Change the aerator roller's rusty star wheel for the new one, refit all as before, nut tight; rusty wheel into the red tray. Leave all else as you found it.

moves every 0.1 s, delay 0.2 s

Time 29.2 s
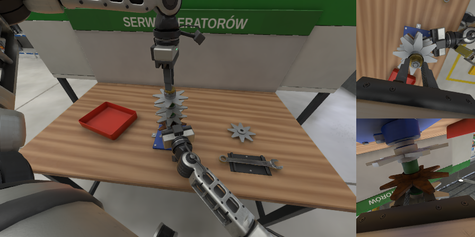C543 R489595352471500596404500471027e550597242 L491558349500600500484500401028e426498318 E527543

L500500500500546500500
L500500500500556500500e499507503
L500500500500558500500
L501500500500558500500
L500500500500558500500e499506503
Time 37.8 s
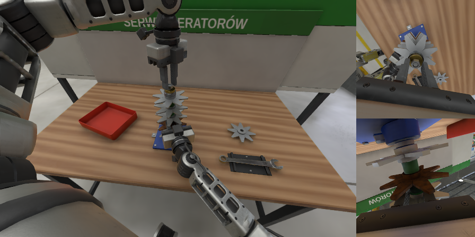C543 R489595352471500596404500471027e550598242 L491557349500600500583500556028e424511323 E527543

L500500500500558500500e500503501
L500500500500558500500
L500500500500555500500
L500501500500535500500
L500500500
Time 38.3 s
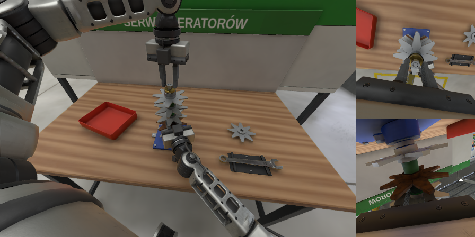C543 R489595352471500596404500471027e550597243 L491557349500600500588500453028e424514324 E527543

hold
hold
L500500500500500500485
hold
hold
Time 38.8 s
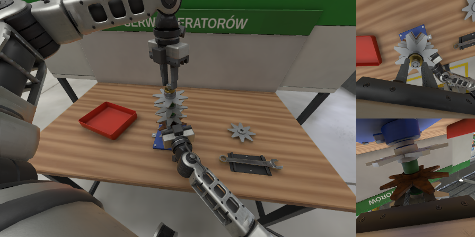C543 R489595352471500596404500471027e550597242 L491557349500600500577500436018e424514324 E527543

hold
L500500500500487500500e500496499
L500500500500464500500
L500500500500448500500
L500500500500442500500e500494498
L500500500500441500500
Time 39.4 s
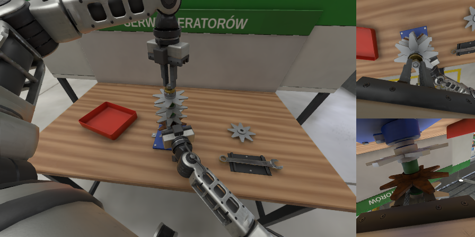C543 R489595352471500596404500471027e550597242 L491557349500600500594500466018e424513324 E527543

L500500500500442500500
L500500500500442500500e500494498
L500500500500442500500
L500500500500442500500
L500500500500442500500e500494498
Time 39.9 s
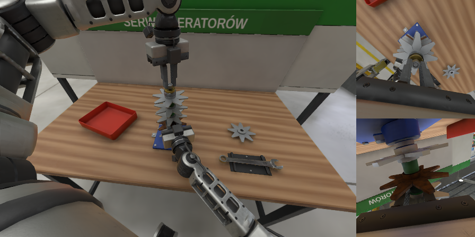C543 R489594352471500596404500471027e550597243 L491557349500600500573500568018e424510323 E527543

L500500500500441500500
L500500500500441500500
L500500500500442500500e499493497
L500500500500442500500
L500500500500442500500
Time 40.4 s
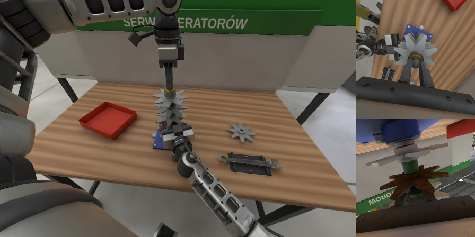C543 R489595351471500596404500471027e550597242 L491557349500600500474500596018e424507322 E527543

L500500500500442500500e500493497
L500500500501441500500
L500500500500441500500
L500500500500442500500e501492497
L500500500500442500500
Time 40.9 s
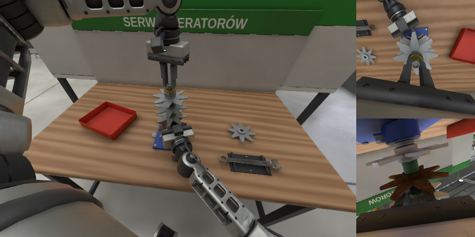C543 R489595352471500596404500471027e550597243 L491557349500600500402500521018e424504320 E527543

L500500500500442500500
L500500500500442500500e502491496
L500500500500442500500
L500500500500441500500
L500500500500454500500
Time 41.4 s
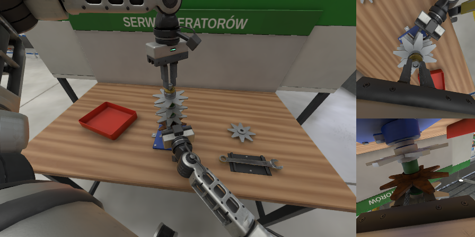C543 R489595352471500596404500471027e550597242 L491557349500600500435500424018e425499319 E527543

L500500500501478500500
hold
hold
L500500500500500500510
hold
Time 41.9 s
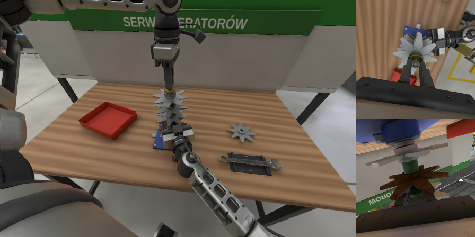C543 R489595351471500596404500471027e550597242 L491557349500600500483500402018e425498318 E527543

hold
hold
L500500500500504500500
L500500500500524500500e500500500
L500500500500546500500
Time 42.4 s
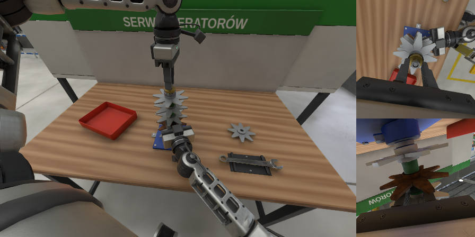C543 R489595352471500596404500471027e550597242 L491557349500600500480500402028e425499318 E527543

L500500500500556500500
L500500500500558500500e498508503
L500500500500559500500
L500500500500559500500
L500500500500558500500e500506503
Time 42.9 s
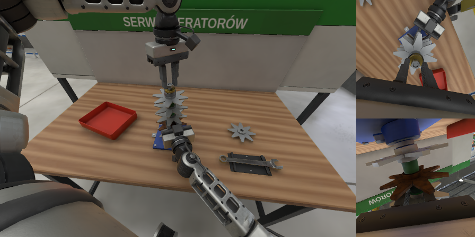C543 R489594352471500596404500471027e550597243 L491557349500600500407500462028e425502320 E527543

L500500500500558501500
L500500500500558500500
L500500500500558500500e499505502
L500500500500558500500
L501500500500559500500
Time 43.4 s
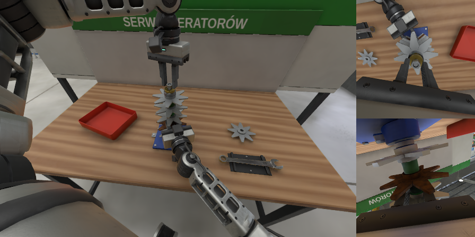C543 R489595351471500596404500471027e550597242 L491557348500600500423500564028e424506321 E527543

L500501501500559500500e500505502
L499500500500558500500
L500500500500558500500
L500500500500558501500e502504502
L500500500500558501500
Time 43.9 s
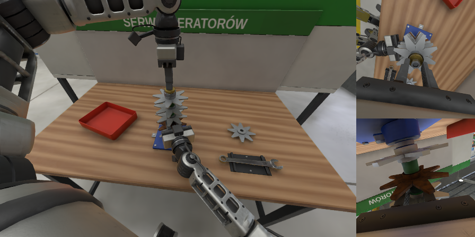C543 R489595352471500596404500471027e550597242 L491557349500600500522500598028e424509322 E527543

L500499500500559500500
L500500500500559499500e499504501
L500500500500558500500
L500500500500558500500
L500501500500558500500e500504501
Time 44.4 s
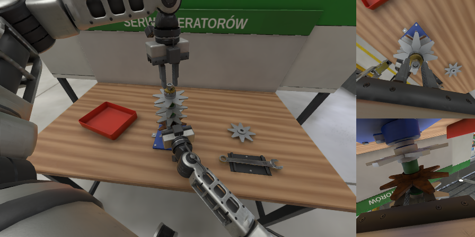C543 R489595352471500596404500471027e550597242 L491557349500600500597500526028e424512323 E527543

L500501500500558500500
L500499500500555500500
L500500500500534500500
L500500500500512500500
hold
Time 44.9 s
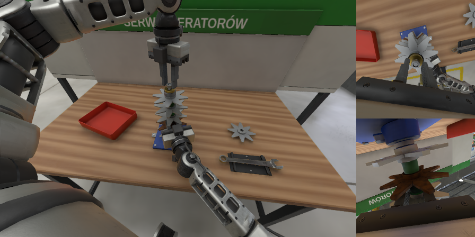C543 R489594351471500596404500471027e550597242 L491557349500600500578500437028e424514324 E527543

hold
L500500500500500500485
hold
hold
hold
L500500500500496500500
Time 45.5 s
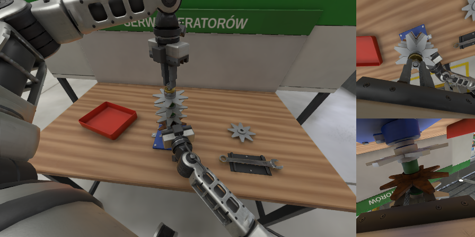C543 R489594352471500596404500471027e550597243 L491557349500600500576500436018e424514324 E527543

L500500500500477500500e498495498
L500500500500456500500
L500500500500446500500
L500500500500444500500e499495498
L500500500500444500500
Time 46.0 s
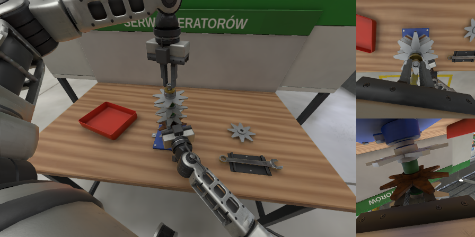C543 R489595352471500596404500471027e550597242 L491557349500600500599500485018e424513324 E527543

L500500500500444500500
L500500500500444500500e499495498
L500500500501445500500
L500500500501445500500
L500500500500444500500e500494498
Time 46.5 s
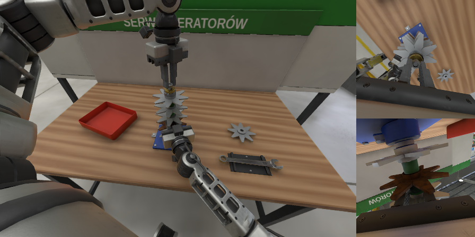C543 R489595352471500596404500471027e550597242 L491557349500600500563500577018e424510323 E527543

L500500500500444500500
L500500500500444500500
L500500500500444500500e500495498
L500500500500444500500
L500500500500444500500e500492497
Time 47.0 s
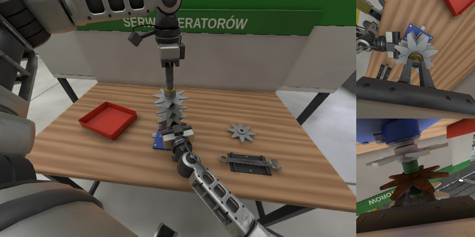C543 R489595351471500596404500471027e550597242 L491557349500600500465500594018e424507322 E527543

L500500500501444500500
L500500500501444500500
L500500500500444500500e501493497
L500500500500444500500
L500500500500444500500
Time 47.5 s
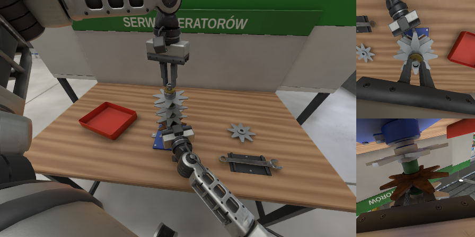C543 R489595352471500596404500471027e550597242 L491557349500600500401500516018e425504320 E527543

L500500500500445500500e501492497
L500500500500445500500
L500500500501444500500
L500500500500448500500e502492496
L500498500500467500500
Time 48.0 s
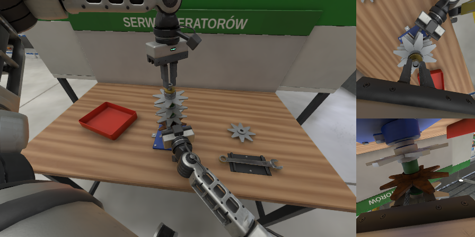C543 R489595352471500596404500471027e550598242 L491557349500600500436500423018e425501319 E527543

L500497500
L500497500
L500499500500500500500
hold
hold
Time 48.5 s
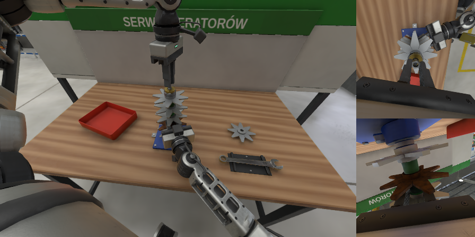C543 R489595351471500596404500471027e550597242 L491555349500600500461500408018e426498318 E527543

L500493500
L499487499500501500500
L496486497500506500500
L491488493500512500500
L484493487500521500500
L477498481500531500500
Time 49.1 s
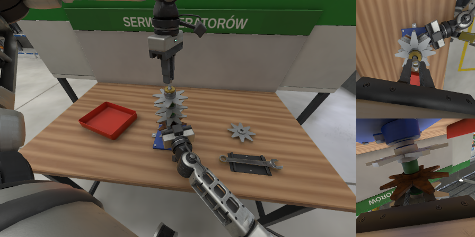C543 R489595352471500596404500471027e550597242 L489551348500600500455500411018e423497317 E527543

L469501476500540500500e465513488
L465503473500546500500e462517485
L467509475499545501500e465521486
L471519480499542501500e471525488
L476535489499538501500e474528490
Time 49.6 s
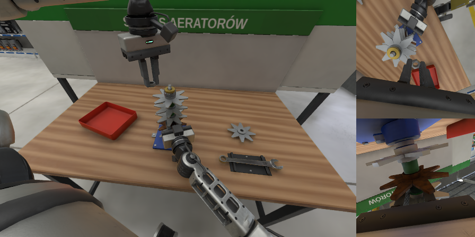C543 R489595352471500596404500471027e550597242 L475551336501600501409501459018e406506310 E527543

L480549496500535501500e480530493
L484559501500533500500e484529494
R501499501 L485562503500531500500e487527494
R501495501 L486563504500530500500e490525495
R501491501 L486563504500529500500
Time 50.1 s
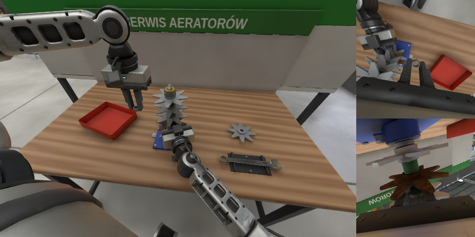C543 R489595351471500596404500471027e550597242 L463575332500600500403500525018e395521306 E527543

R500484500 L486562504500529500500
R500477500 L487558503501527500500e499517501
R499469500 L490548502501522500500e500515502
R500466501 L493538501501516500500
R500458501502500501500 L496530501500509500500
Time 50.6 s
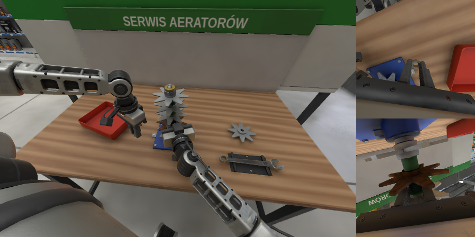C543 R490591351471502596404500471027e554596245 L456608334500600500429500570018e394531305 E527543

R500454501 L498524500500504500500
R500452501e510483520 L500518500
R500452500e509482521 L500514499
R500452500e506482520 L500508500500500500500
R500453501e504481519 L500502500
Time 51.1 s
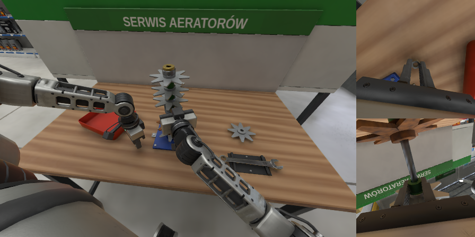C543 R490571351471501596404500471027e559588254 L454622335500600500438500578018e396534308 E527543

R500456501e503481517
R500462500e501484515
R499471500e500488511
R499482500e500493506
R500491500e500497502
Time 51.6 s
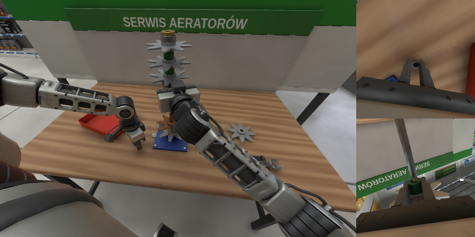C543 R490550352472501596404500472027e560579263 L454623335500600500438500578018e396533309 E527543

R500496499e501499500
hold
hold
L500501500500500500540
L500501500500500500540
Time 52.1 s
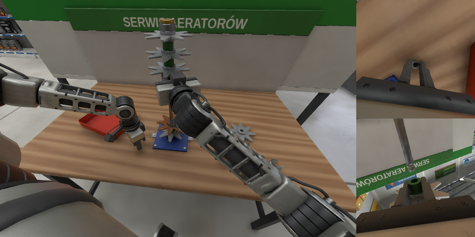C543 R490548352471501596404500471027e560579263 L454624335500600500438500578018e396534309 E527543

L500500500500500500532
hold
L500498500
R504498499 L500493500
R510498499 L501486500501500499500
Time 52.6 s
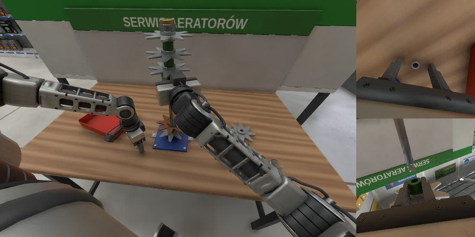C543 R490548352471501596404500471027e560579263 L454624335500600500438500578062e396534309 E527543

R519498498 L505475501503500497500
R528498497 L509466503506500493500
R539498495 L518461506512500485500
R546498494e541498485 L527459509517500479500
R551498494e544495482 L540459512520499475500
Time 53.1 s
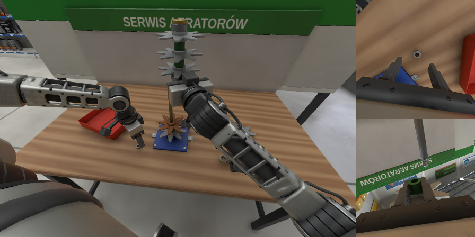C543 R502548350471501596404500471027e570579259 L458609336512599510438500578062e390533301 E527543

R554498495e544493478 L548462515522499473500
R555498495e542491475 L547471514519499476500
R554498495e540488474 L540479511515500481500
R554498495e538486472 L528487507510500487500
R554498494e536484471 L517492504506500492500
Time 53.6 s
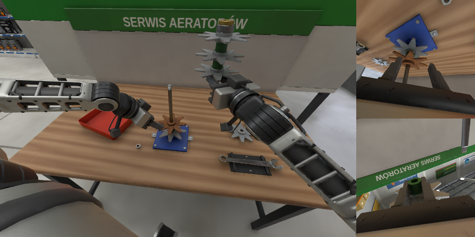C543 R531548347471501596404500471027e594575247 L481591343550576542437499577062e387533297 E527543

R552497494e532482471 L508497501
R549498495e528481472 L502499500
R541498496e521483477
R532498497e515486483
R521497498501500500500e510490488
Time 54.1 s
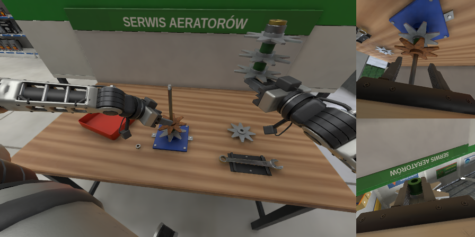C543 R557548345471501596404500471027e610565232 L485589344555570546437500577062e388533299 E527543

R513498499
R505499499
R502498499
hold
hold
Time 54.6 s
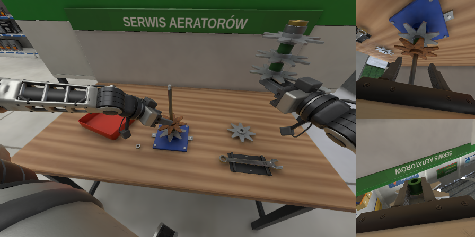C543 R564548344471501596404500471027e613562229 L485589344555570546437500577062e388533299 E527543

hold
hold
R499498500
R498498500
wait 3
L503504502
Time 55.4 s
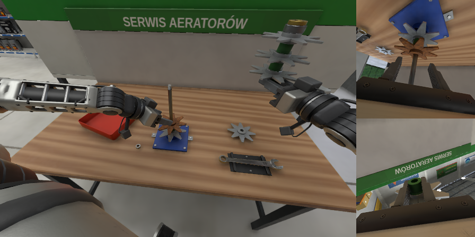C543 R564547344471500596404500471027e613562229 L485589344555570546437500577062e388533299 E527543

L506509505
L511514509
L513516511
L512515509
L509510506
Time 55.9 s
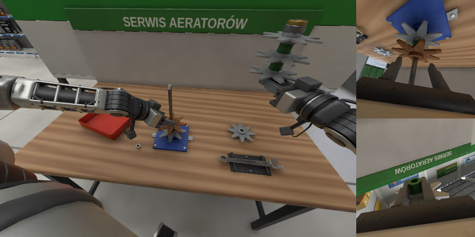C543 R564547344471501596404500471027e613562229 L490595348555570546437500577062e393533305 E527543

L504505503
hold
hold
hold
hold
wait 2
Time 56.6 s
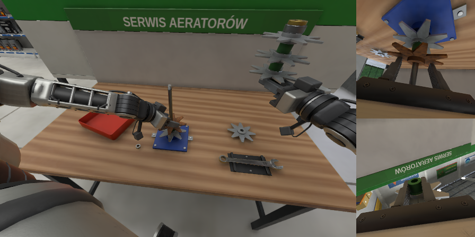C543 R564547344471500596404500471027e613562229 L492598349555570546437500577062e396534308 E527543

L500499499
hold
hold
hold
L499500500500500500473
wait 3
L500496500
L500490500
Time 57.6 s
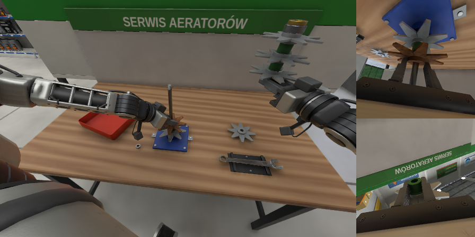C543 R564547344471500596404500471027e613562229 L492598350555570546437500577039e396534308 E527543

L500480500
L500468500
L500458500
L499447499
L499442499
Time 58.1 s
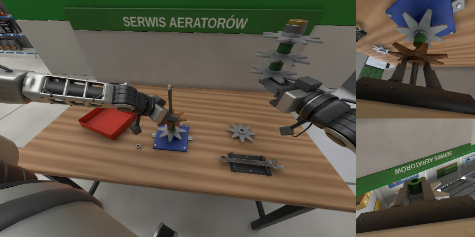C543 R564547344471501596404500471027e613562229 L492587349555571545436500577039e394531306 E527543

L499441499
L499442499
L499442499e501487499
L498447500e502486500
L496454500501498499500e501487499
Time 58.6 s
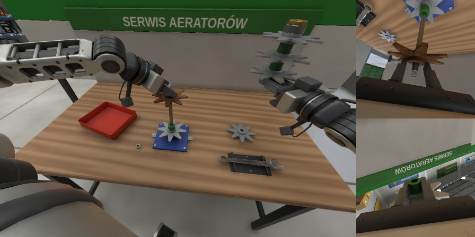C543 R564548344471501596404500471027e613562229 L492558349555571545437500577039e392526304 E527543

L488466503501494499500
L477482506500489500500
L467499511500486500500
L458512513500485500500
L452524514500487500500
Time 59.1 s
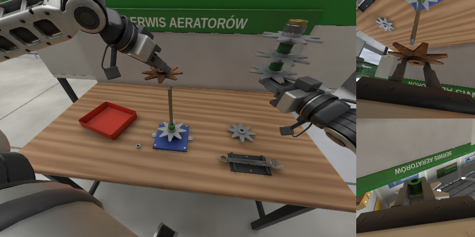C543 R564547344471500596404500471027e613562229 L483544352548570553426500568039e390524301 E527543

L451533514500491500500
L452537514500495500500
L453537514500496500500
L453538513500495500500
L453538513500495500500e492516471
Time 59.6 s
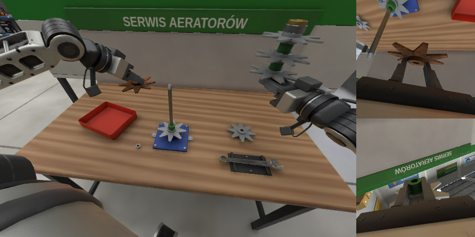C543 R564547344471501596404500471027e613562229 L457561360540570560417500555039e380537283 E527543

L453538513500495500500e494515474
L453537513501496500500e497510480
L453538513500496500500e497504484
L452537513500495500500e499504490
L453537513500495500500e500503496
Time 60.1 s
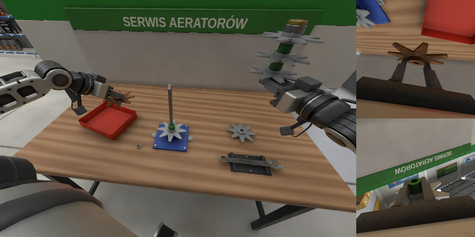C543 R564547344471500596404500471027e613562229 L432582368535569563412500548039e377543271 E527543

L456535512500495500500e500501499
L464536510500496501500e501501505
L477538507e502497512
L488538503e502487517
L495535500e504486523
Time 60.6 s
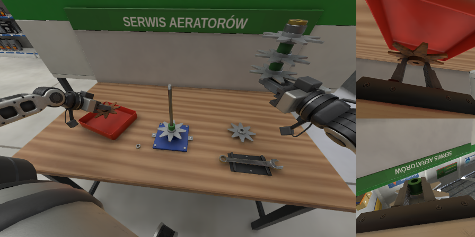C543 R564547344471501596404500471027e613562229 L411603374530570565409500542039e377544271 E527543

L499529499e505491522
L500520499
R500498499 L500511499500499500500
L500503500
hold
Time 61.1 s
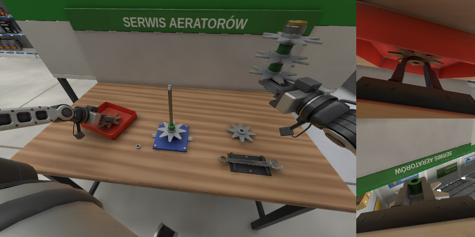C543 R564548344471501596404500471027e613562229 L410617374529570566409500541039e379539280 E527543

hold
hold
L499497499
hold
hold
hold
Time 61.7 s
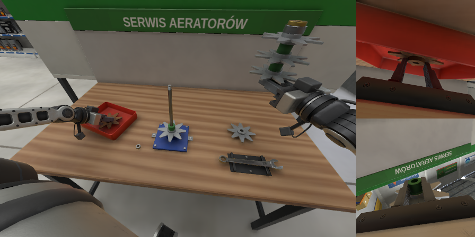C543 R564548344471500596404500471027e613562229 L410617374529570565409500541039e379539279 E527543

L501502500500500500523
hold
hold
hold
hold
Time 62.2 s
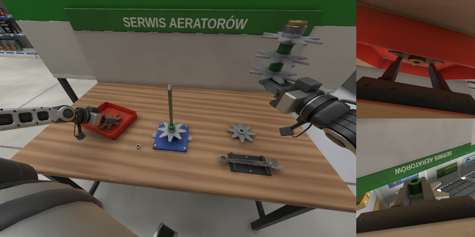C543 R564548344471500596404500471027e613562229 L410618374529570565409500541062e379539280 E527543

L499496499
L499490499e498496496
L500479496e496494490
L502468494
L510468490501502500500
